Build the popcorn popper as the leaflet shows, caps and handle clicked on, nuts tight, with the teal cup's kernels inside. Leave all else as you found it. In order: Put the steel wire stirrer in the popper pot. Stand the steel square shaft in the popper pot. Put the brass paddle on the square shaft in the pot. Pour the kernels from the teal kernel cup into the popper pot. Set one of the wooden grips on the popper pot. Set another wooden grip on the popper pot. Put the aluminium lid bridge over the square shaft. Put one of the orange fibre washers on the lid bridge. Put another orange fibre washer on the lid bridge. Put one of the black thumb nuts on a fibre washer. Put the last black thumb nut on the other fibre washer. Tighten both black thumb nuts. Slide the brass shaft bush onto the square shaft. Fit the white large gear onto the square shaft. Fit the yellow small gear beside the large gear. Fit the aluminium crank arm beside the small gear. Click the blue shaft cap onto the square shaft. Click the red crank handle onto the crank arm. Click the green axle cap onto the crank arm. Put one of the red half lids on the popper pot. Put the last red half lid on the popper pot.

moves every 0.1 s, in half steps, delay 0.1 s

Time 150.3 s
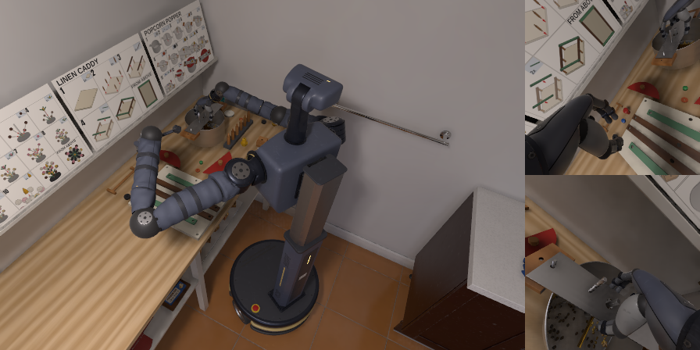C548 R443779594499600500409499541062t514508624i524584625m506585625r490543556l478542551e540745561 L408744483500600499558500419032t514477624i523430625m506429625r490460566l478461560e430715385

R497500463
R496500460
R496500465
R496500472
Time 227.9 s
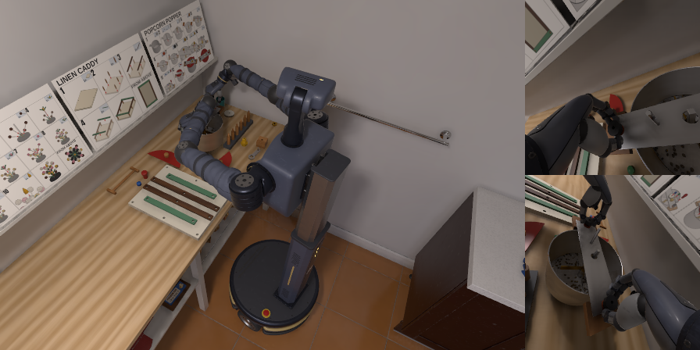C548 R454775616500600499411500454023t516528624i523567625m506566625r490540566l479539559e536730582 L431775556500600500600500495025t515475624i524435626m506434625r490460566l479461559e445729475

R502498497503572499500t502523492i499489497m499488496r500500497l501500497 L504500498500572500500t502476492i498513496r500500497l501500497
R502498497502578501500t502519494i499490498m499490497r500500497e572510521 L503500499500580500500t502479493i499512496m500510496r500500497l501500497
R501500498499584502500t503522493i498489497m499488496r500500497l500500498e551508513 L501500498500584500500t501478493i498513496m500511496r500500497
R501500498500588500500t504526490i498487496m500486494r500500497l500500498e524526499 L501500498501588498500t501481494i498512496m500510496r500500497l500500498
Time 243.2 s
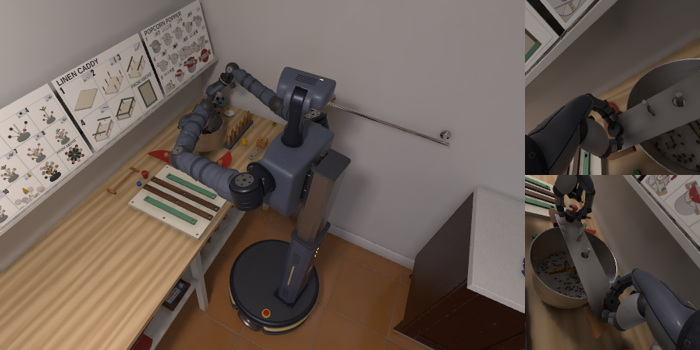C548 R454775616501600500407500463025t515527625i524567626m506567626r490540566l479539559e534738579 L431775557500600501599500486028t515475624i524432625m506433625r490459566l478461560e444730473

Rt500505498i499497499m500498499 Lt500497500i500504500m500505500
Rt501516494i498492497m500493497r500500498l500500499 Lt500501500i500504500m500500499
R501500498500512500500t503527490i498486496m499487495r500500497l501500497 L503500499500512500500t500497500i500501500m500503499
R501498498500540500500t503530488i498484495m499485494r500500497 L503500499500540500500t501485496i499506498m499509496r500500498l501499498
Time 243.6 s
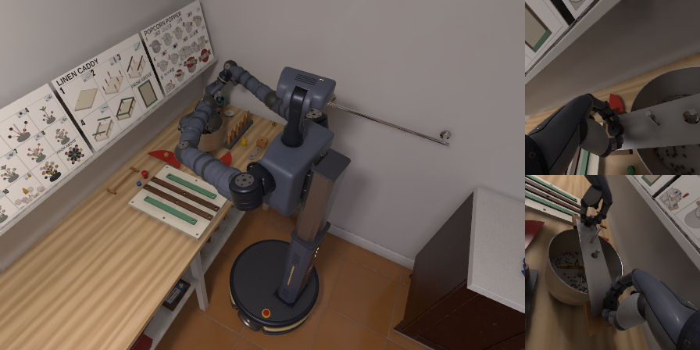C548 R454775616500600500411500455022t515529624i523566625m506565625r490540565l479539559e533737578 L430775557500600500600500495025t515475624i524435626m506434626r490459566l478461560e444729474

R499498497500564500500r500500497l501501497 L501500498500564500500t502478493i498510496m499512495r500500497
R500498496500578500500r500500497e546572491 L501500498500580500500r500500497l501499497e452498437
R499498497500592500500t505529488r500500497l500500498e524578473 L501498498501594498500t500478493i499511497m500512495r500500497
R498498499500604500500r500500497l500500498 L500498496501602498500t500474491i499512496m500514494r500500497l500500498
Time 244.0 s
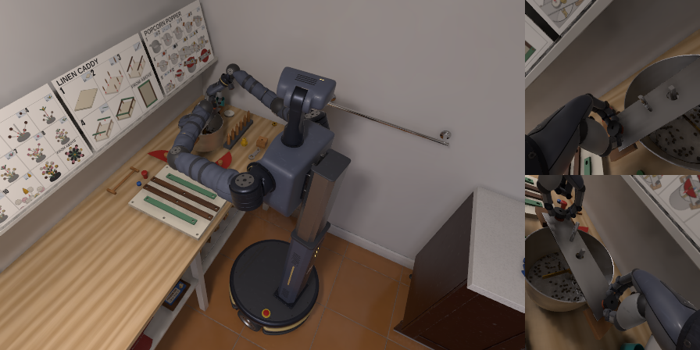C548 R455775616500600500400500501020t513530624i524565625m506565625r490540561l479540555e543752577 L431775557499600499585500448020t517472624i523436625m506436625r490459563l479460557e435729462

R498498499500602500500 L500498496501600498500t501473490i498513496m500515494r500500497l500500498
R498498499500596500500i498484495r500501497l500501498 L501498498501596498500r500500497l500500498
R500498500501592498500 L498498499501592498500t500473489m499516493l500499498
R500498500501588498500 L498498499503588499500i498514495r500499497l500499498e496504491
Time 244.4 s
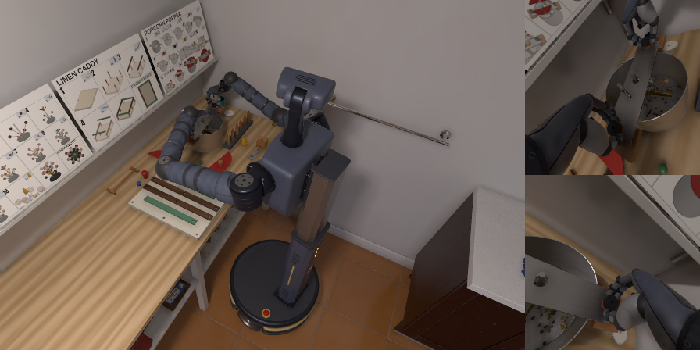C548 R454775616499600500427500568020t514530624i524566625m506565625r490540558l479540552e541758572 L431775556500600499529499404020t517471624i523436625m506436625r490460559l479460554e430730453

R500498500501586498500r499501499l500501499 L498498499503584499500
R500498500501584498500 L498500499500584500500l500499498
R500498500501584498500 L498498499500584500500t499474490r499499499e522498549
R500498500501570498500r500502499 L498498499501568498500
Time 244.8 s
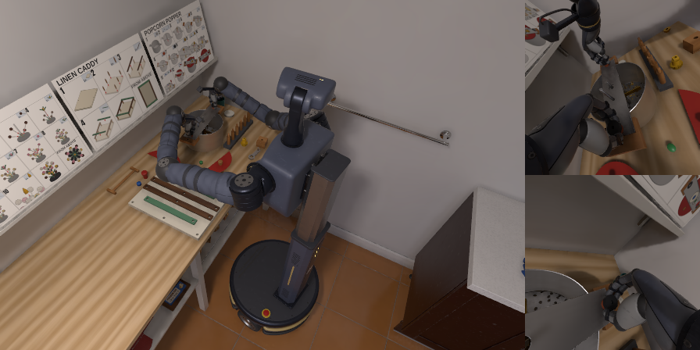C548 R454775616499600500473500596020t514530624i525565625m506565625r490541557l478542551e533757568 L431775556499600500475500403020t517471624i523436625m505436625r490459557l478459552e431731455

R500498500501536498500 L498498499501536498500
Lt499476491i498512496m500514494r500499499
Lt498481494i499510497m501512495
Lt498482494i499509497
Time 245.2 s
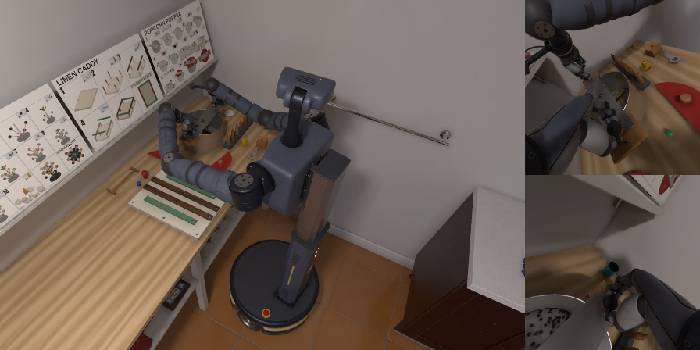C548 R454775616500600501504499600020t514529624i524565625m506564625r490543556l478542551e525755565 L431775556500600501446501416020t516471624i523436625m505436625r490458556l478458551e435731461

Lt498482494
Rt504519494i498491497m500492497 Lt499489497i499505499m499507498
R500498500500496500500t501503500i500498500m500499500 L501498498500496500500t500498500i500501500m499502500
R500498500500492500500t500499500i500501500m500501500 L501498498500492500500t501501500i500499500m499499500
